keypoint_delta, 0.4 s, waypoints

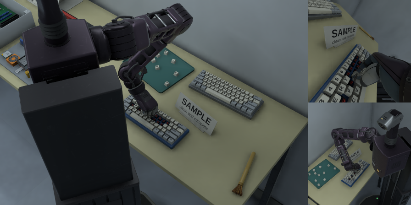R -43 1214 970, 0 100 0, 73 0 -68, 5, tips 14 27 104, 13 50 105, 6 38 54, -8 35 48, -18 35 44. Base. Camera 1260, -2 76 65, 100 2 0

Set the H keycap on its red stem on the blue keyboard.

R500504500503500496497500502t501506499i501494498m500499500r500499501l500500500
